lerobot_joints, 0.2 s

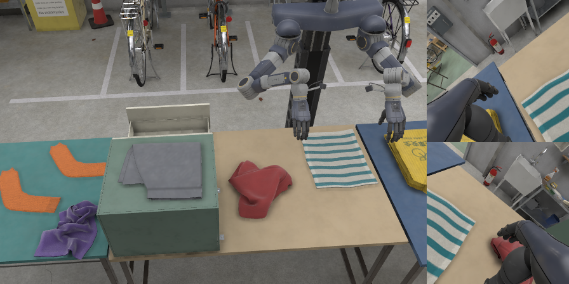R joints 45 67 -60 104 45 -95 38, 531 -207 1006, 0 0 -100, 100 0 0, 94, tips 15 -7 124, 21 101 125, 4 103 125, -12 103 122, -28 103 103. L joints 24 72 -51 84 38 -96 37, 603 133 1038, 0 0 -100, -100 0 0, 94, tips 15 7 124, 21 -101 125, 4 -103 125, -12 -103 122, -28 -103 103. Torso joints 554. Base. Camera 1751 -642 2181, -70 2 -71, 5 100 -2
{"right_j1.pos": 45.2, "right_j2.pos": 66.5, "right_j3.pos": -59.6, "right_j4.pos": 104.1, "right_j5.pos": 44.9, "right_j6.pos": -95.4, "right_j7.pos": 37.7, "right_grip.pos": 98, "right_thumb_x.pos": 15.1, "right_thumb_y.pos": -7.1, "right_thumb_z.pos": 124.5, "right_index_x.pos": 21.0, "right_index_y.pos": 101.3, "right_index_z.pos": 125.5, "right_middle_x.pos": 4.0, "right_middle_y.pos": 103.0, "right_middle_z.pos": 125.3, "right_ring_x.pos": -12.5, "right_ring_y.pos": 103.0, "right_ring_z.pos": 121.7, "right_little_x.pos": -28.2, "right_little_y.pos": 102.6, "right_little_z.pos": 103.3, "left_j1.pos": 23.6, "left_j2.pos": 72.2, "left_j3.pos": -51.3, "left_j4.pos": 84.4, "left_j5.pos": 38.0, "left_j6.pos": -96.1, "left_j7.pos": 37.1, "left_grip.pos": 98, "left_thumb_x.pos": 15.2, "left_thumb_y.pos": 7.0, "left_thumb_z.pos": 124.5, "left_index_x.pos": 21.0, "left_index_y.pos": -101.3, "left_index_z.pos": 125.4, "left_middle_x.pos": 4.0, "left_middle_y.pos": -103.0, "left_middle_z.pos": 125.3, "left_ring_x.pos": -12.4, "left_ring_y.pos": -103.0, "left_ring_z.pos": 121.6, "left_little_x.pos": -28.1, "left_little_y.pos": -102.6, "left_little_z.pos": 103.2, "t1.pos": 553.8, "forward.pos": 0.0, "left.pos": 0.0, "turn_left.pos": 0.0}

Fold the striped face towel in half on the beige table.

{"right_j1.pos": 41.6, "right_j2.pos": 66.7, "right_j3.pos": -60.3, "right_j4.pos": 99.7, "right_j5.pos": 43.0, "right_j6.pos": -93.0, "right_j7.pos": 38.0, "right_grip.pos": 88, "right_thumb_x.pos": 15.0, "right_thumb_y.pos": -1.8, "right_thumb_z.pos": 125.5, "right_index_x.pos": 21.0, "right_index_y.pos": 97.0, "right_index_z.pos": 126.4, "right_middle_x.pos": 4.0, "right_middle_y.pos": 101.3, "right_middle_z.pos": 125.8, "right_ring_x.pos": -12.5, "right_ring_y.pos": 99.2, "right_ring_z.pos": 121.7, "right_little_x.pos": -28.2, "right_little_y.pos": 98.7, "right_little_z.pos": 105.6, "left_j1.pos": 22.5, "left_j2.pos": 71.2, "left_j3.pos": -52.1, "left_j4.pos": 82.0, "left_j5.pos": 36.7, "left_j6.pos": -93.5, "left_j7.pos": 36.7, "left_grip.pos": 88, "left_thumb_x.pos": 15.2, "left_thumb_y.pos": 1.8, "left_thumb_z.pos": 125.5, "left_index_x.pos": 21.0, "left_index_y.pos": -97.0, "left_index_z.pos": 126.4, "left_middle_x.pos": 4.0, "left_middle_y.pos": -101.3, "left_middle_z.pos": 125.9, "left_ring_x.pos": -12.5, "left_ring_y.pos": -99.0, "left_ring_z.pos": 121.6, "left_little_x.pos": -28.1, "left_little_y.pos": -98.7, "left_little_z.pos": 105.5, "t1.pos": 553.7, "forward.pos": -0.2, "left.pos": -0.2, "turn_left.pos": 0.0}
